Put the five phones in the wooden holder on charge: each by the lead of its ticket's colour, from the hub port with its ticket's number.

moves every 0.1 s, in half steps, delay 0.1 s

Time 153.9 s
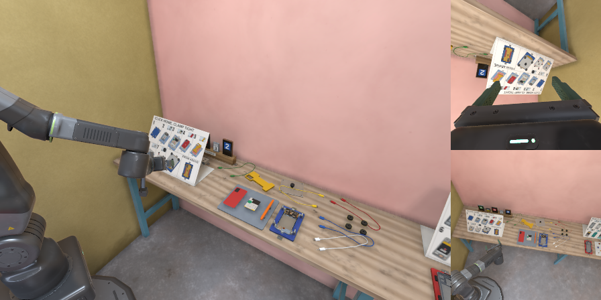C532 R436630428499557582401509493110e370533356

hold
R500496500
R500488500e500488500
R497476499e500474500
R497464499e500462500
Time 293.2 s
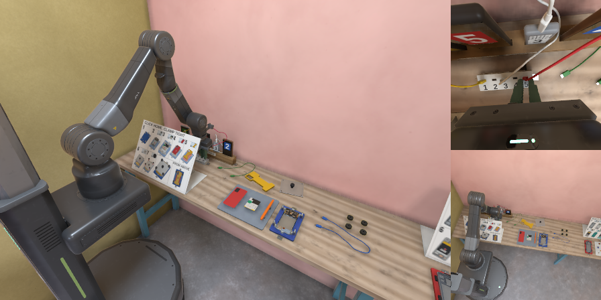C532 R474671505510598515585500447010e436528478

R500518500
R500520500
R500524500
hold
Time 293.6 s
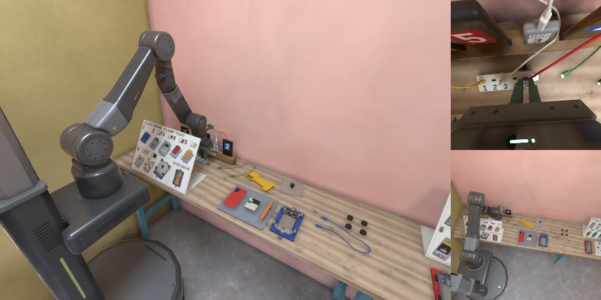C532 R474671505510598516584500446010e437529478

hold
R500520500
R500508500
R500500500
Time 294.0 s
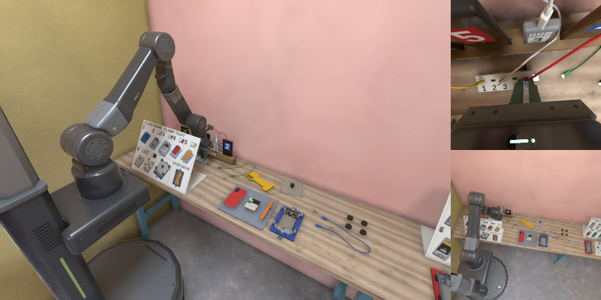C532 R474672505510598516584500446010e437529479

R500494500
R499490498497500503500
R499490498495500504500
R499494498494500502500
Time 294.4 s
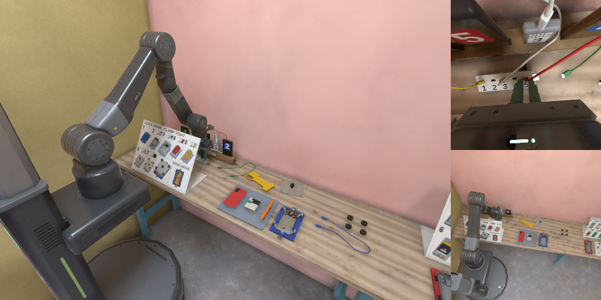C532 R474672505509599514584500446010e437529478

R499500498
R499506498
R499512498498498501500
R499516498
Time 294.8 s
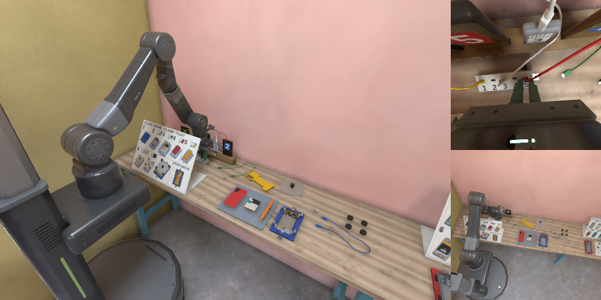C532 R474672505508599512584500446010e437529479

R499518498
hold
hold
R499520498497500503500
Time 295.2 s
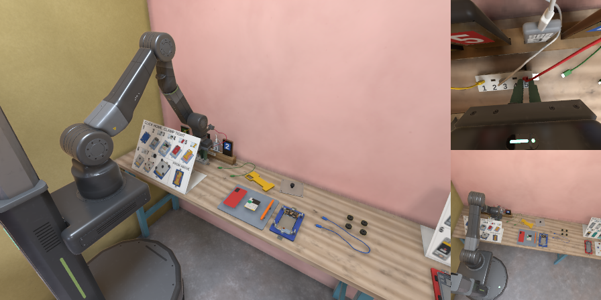C532 R474672505508599513584500446010e437530479

R499522498
R500526500494498502500
R500530500
R500534500
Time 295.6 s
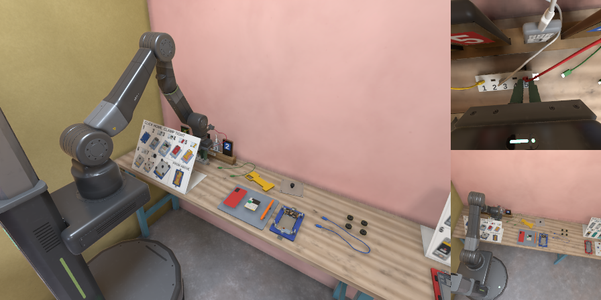C532 R474672505508599512584500446011e437530479

hold
hold
R500526500498502501500
R499518498500502500500
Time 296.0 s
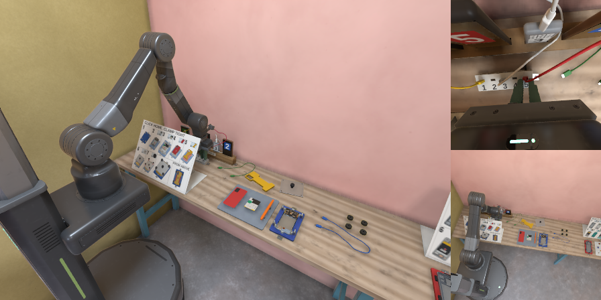C532 R474672505508599512585500447010e437530479

R499510498500502500500
R499500498502502499500
R499498498
hold
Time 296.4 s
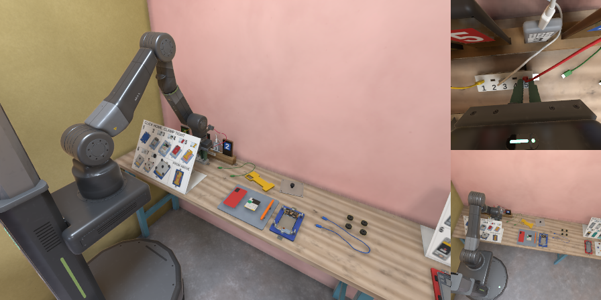C532 R474673505509599514584500446010e437529479

hold
R500498500500500500508
hold
R499498498
hold
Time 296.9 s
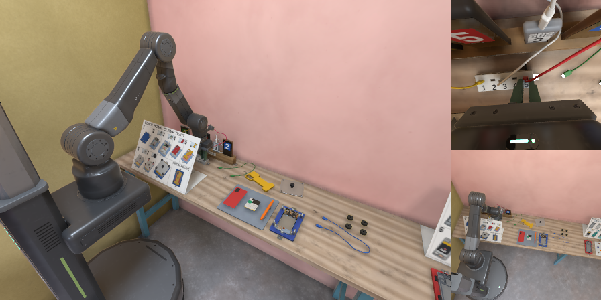C532 R474673505508599513585500447011e437529479

R498498496
R498498494500500500508
R498500494
R498502494
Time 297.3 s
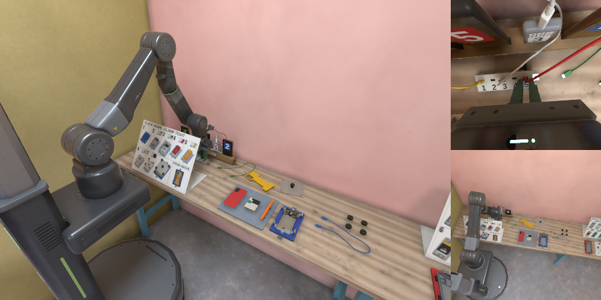C532 R474673505509599514585500447011e437529478

R496504495
hold
R498506494
hold
hold
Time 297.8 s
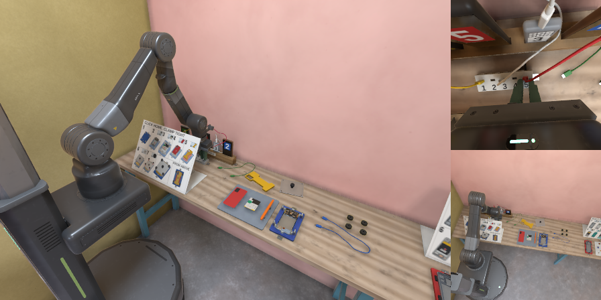C532 R474673505509599515585500447011e437529479

R499504498500500500490
R500502500
hold
hold
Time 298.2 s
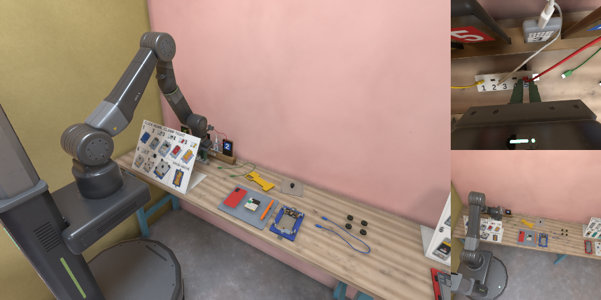C532 R474673505509599515585500447011e437529478

R500506500
R500508500
R500510500
hold
hold
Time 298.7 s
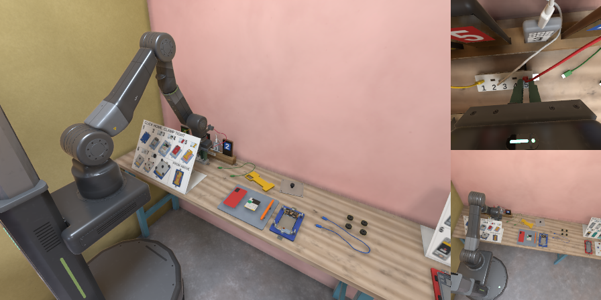C532 R474673505509598515585500447011e437529479

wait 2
R500512500
R500514500498500501500
R500518500
R500524500
R500526500496500502500
R500528500
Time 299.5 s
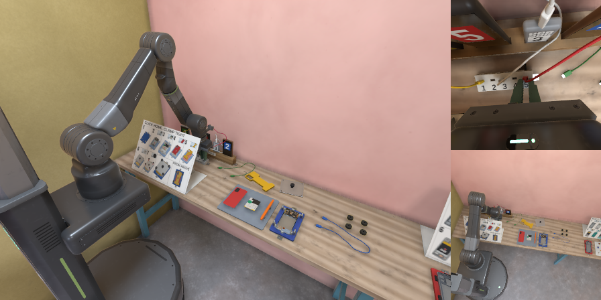C532 R474673505510598515585500447010e437530479

hold
hold
R500524500500502500500
R499518498504502498500
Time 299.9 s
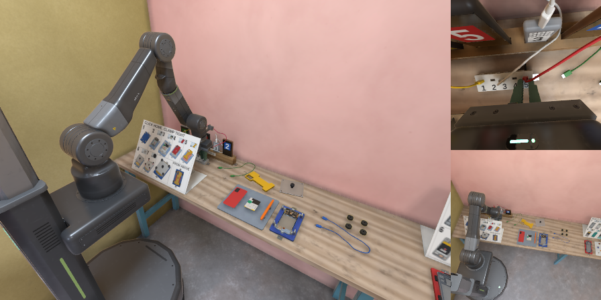C532 R474673505510598515585500447010e437530479

R499512498504500498500
R499508498504500498500
hold
R500506500500500500500
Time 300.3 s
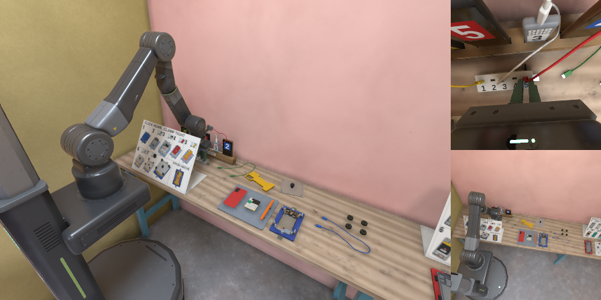C532 R473673504512597519584500446010e437529478

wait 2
R500508500
R500512500
R500518500498500501500
R500524500494500502500
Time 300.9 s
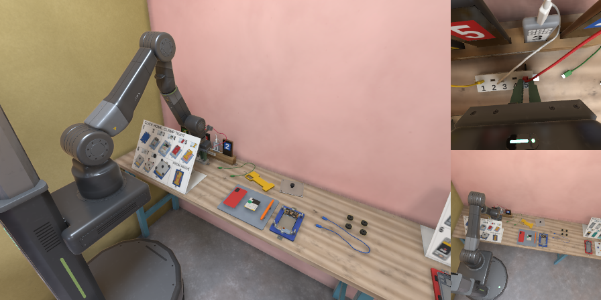C532 R473673504512597519584500446010e437529478

R500526500
R500528500
R500530500
hold
R500530500495500504500
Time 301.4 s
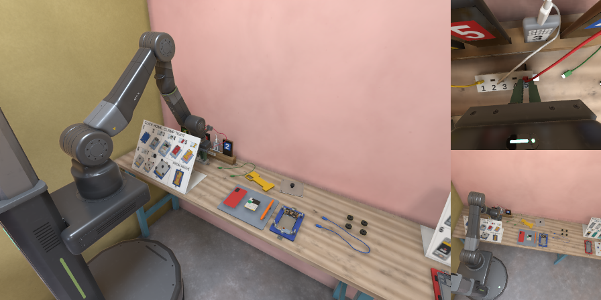C532 R473673504512597519584500446010e437530479

hold
hold
R500522500496500502500
R500514500498500501500
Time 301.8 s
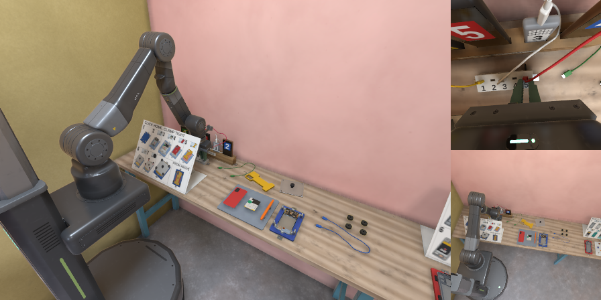C532 R473673504512598519584500446010e437530479

R500504500
R500498500500500500500
R500496500
hold
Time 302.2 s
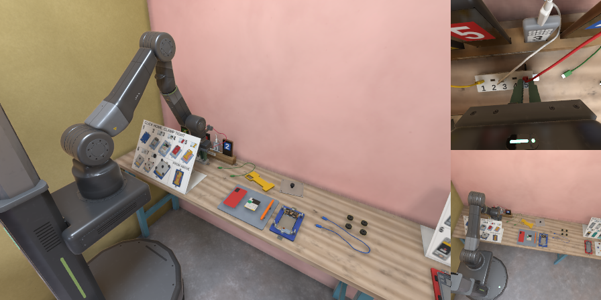C532 R473673504511598518584500446010e437529478

hold
R500502500
R500508500
hold
R500508500500500500510
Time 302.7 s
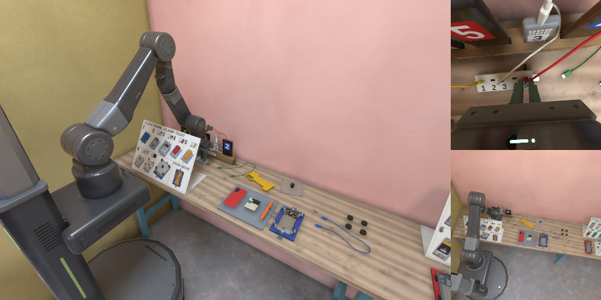C532 R473673504512598519584500446010e437529479

R500506500500500500506
R500502500
hold
R499496498
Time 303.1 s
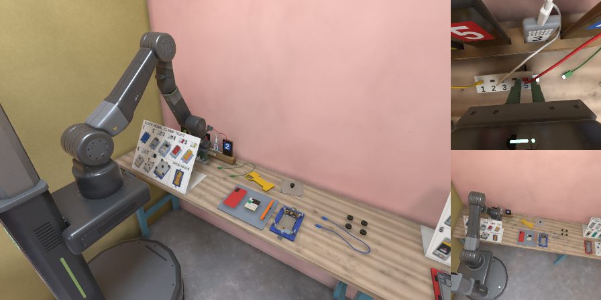C532 R474673505512598519584500446020e437529479

R498488496495500504500
R499476498490500507500
R500458500486500508500
R502442504482500510500
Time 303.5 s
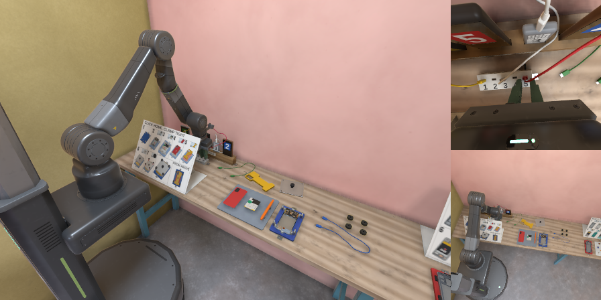C532 R474670505509599514584500446016e436528477

R504428509485500511500
R507422512488500507500
R507436510493500503500
R503458507496500502500
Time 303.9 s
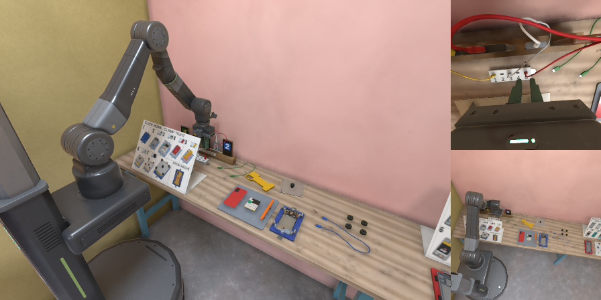C532 R475654507503600503584500446016e432520472

R502480504
hold
hold
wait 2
B500499500
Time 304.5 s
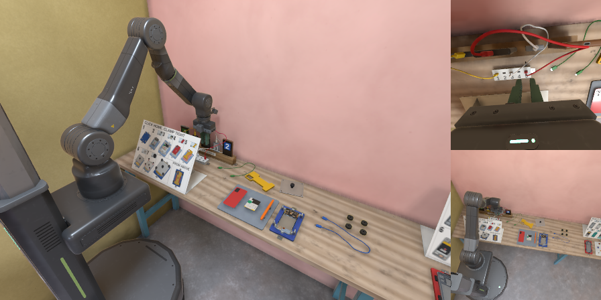C532 R475650508502600502584500446016e431518470

B500491500
B500478500
B500463499
B500451499
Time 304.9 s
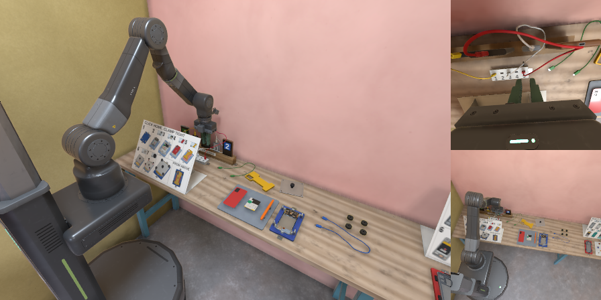C532 R480650505502600502584499446016e438518466

B500445499
B500444499
B499449499
B499459499
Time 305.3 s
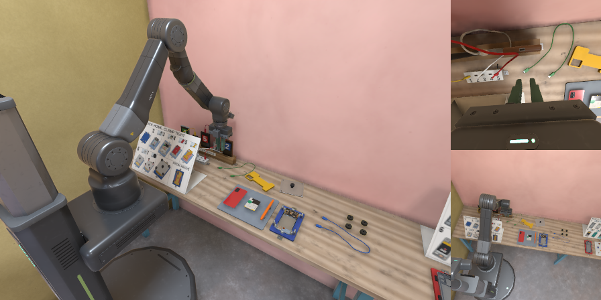C532 R499650493502600502584500446016e454518456

B500472500
R496498502500500500500 B500487500
hold
hold
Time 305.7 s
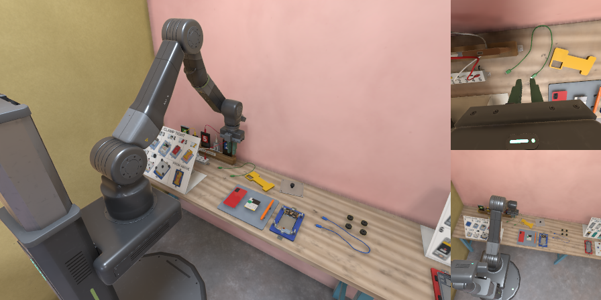C532 R511650485501600503584500446016e466518448

hold
hold
hold
hold
